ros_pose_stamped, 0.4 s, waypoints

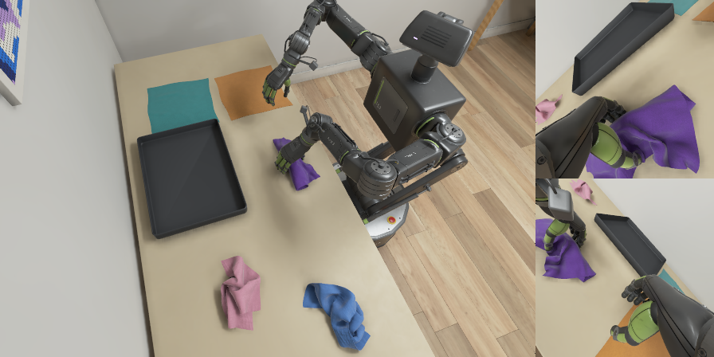R 425 -251 889, -1 1 -100, 94 34 0, 54, tips 15 13 124, 21 82 125, 4 82 125, -13 82 122, -27 84 109. L 462 -4 799, -10 -1 -100, -100 0 10, 76, tips 15 -3 125, 21 -94 126, 4 -94 125, -13 -92 122, -28 -94 107. Base. Camera 788 638 1835, -18 -49 -85, -94 33 0
right_pose: {position: {x: 0.4250, y: -0.2513, z: 0.8895}, orientation: {x: -0.574, y: -0.819, z: -0.003, w: 0.006}}
right_gripper: {position: 0.0540}
right_thumb: {thumb_x: 0.0150, thumb_y: 0.0126, thumb_z: 0.1245}
right_index: {index_x: 0.0210, index_y: 0.0815, index_z: 0.1253}
right_middle: {middle_x: 0.0040, middle_y: 0.0817, middle_z: 0.1255}
right_ring: {ring_x: -0.0125, ring_y: 0.0819, ring_z: 0.1219}
right_little: {little_x: -0.0273, little_y: 0.0840, little_z: 0.1092}
left_pose: {position: {x: 0.4619, y: -0.0045, z: 0.7992}, orientation: {x: 0.707, y: -0.705, z: -0.033, w: 0.037}}
left_gripper: {position: 0.0758}
left_thumb: {thumb_x: 0.0152, thumb_y: -0.0029, thumb_z: 0.1249}
left_index: {index_x: 0.0208, index_y: -0.0937, index_z: 0.1261}
left_middle: {middle_x: 0.0044, middle_y: -0.0938, middle_z: 0.1251}
left_ring: {ring_x: -0.0127, ring_y: -0.0923, ring_z: 0.1217}
left_little: {little_x: -0.0278, little_y: -0.0937, little_z: 0.1074}
base: {forward: 0.0000, left: 0.0000, turn_left: 0.000}

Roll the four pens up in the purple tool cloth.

right_pose: {position: {x: 0.4252, y: -0.2515, z: 0.8893}, orientation: {x: -0.574, y: -0.819, z: -0.003, w: 0.006}}
right_gripper: {position: 0.0543}
right_thumb: {thumb_x: 0.0152, thumb_y: 0.0123, thumb_z: 0.1245}
right_index: {index_x: 0.0203, index_y: 0.0812, index_z: 0.1253}
right_middle: {middle_x: 0.0040, middle_y: 0.0820, middle_z: 0.1254}
right_ring: {ring_x: -0.0126, ring_y: 0.0822, ring_z: 0.1219}
right_little: {little_x: -0.0274, little_y: 0.0843, little_z: 0.1091}
left_pose: {position: {x: 0.4609, y: -0.0046, z: 0.7944}, orientation: {x: 0.708, y: -0.706, z: -0.002, w: 0.012}}
left_gripper: {position: 0.0566}
left_thumb: {thumb_x: 0.0152, thumb_y: -0.0104, thumb_z: 0.1241}
left_index: {index_x: 0.0207, index_y: -0.0868, index_z: 0.1252}
left_middle: {middle_x: 0.0042, middle_y: -0.0884, middle_z: 0.1249}
left_ring: {ring_x: -0.0128, ring_y: -0.0879, ring_z: 0.1218}
left_little: {little_x: -0.0279, little_y: -0.0902, little_z: 0.1087}
base: {forward: -0.0002, left: 0.0001, turn_left: 0.000}
